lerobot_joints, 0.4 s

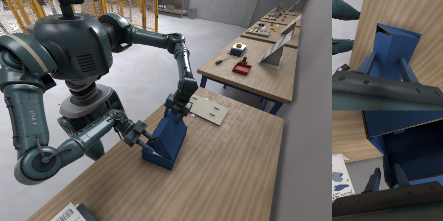R joints 55 36 -106 121 -18 -86 103, 438 -100 133, 90 4 -44, -4 100 0, 36. L joints 86 17 -100 78 101 -86 -27, 457 54 179, -24 1 -97, 97 5 -24, 60. Torso joints 468. Base. Camera 632 -442 697, -29 69 -67, 90 43 5
{"right_j1.pos": 54.9, "right_j2.pos": 36.2, "right_j3.pos": -105.7, "right_j4.pos": 121.2, "right_j5.pos": -18.2, "right_j6.pos": -86.1, "right_j7.pos": 102.6, "right_grip.pos": 33, "left_j1.pos": 86.3, "left_j2.pos": 17.1, "left_j3.pos": -99.7, "left_j4.pos": 78.5, "left_j5.pos": 100.9, "left_j6.pos": -86.1, "left_j7.pos": -27.2, "left_grip.pos": 55, "t1.pos": 467.5, "forward.pos": 0.0, "left.pos": 0.0, "turn_left.pos": 0.0}

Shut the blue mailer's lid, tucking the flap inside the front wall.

{"right_j1.pos": 53.5, "right_j2.pos": 37.7, "right_j3.pos": -109.8, "right_j4.pos": 127.2, "right_j5.pos": -22.4, "right_j6.pos": -91.7, "right_j7.pos": 103.1, "right_grip.pos": 33, "left_j1.pos": 86.2, "left_j2.pos": 17.2, "left_j3.pos": -99.9, "left_j4.pos": 78.4, "left_j5.pos": 100.7, "left_j6.pos": -85.9, "left_j7.pos": -27.1, "left_grip.pos": 54, "t1.pos": 467.5, "forward.pos": 0.1, "left.pos": 0.1, "turn_left.pos": 0.0}
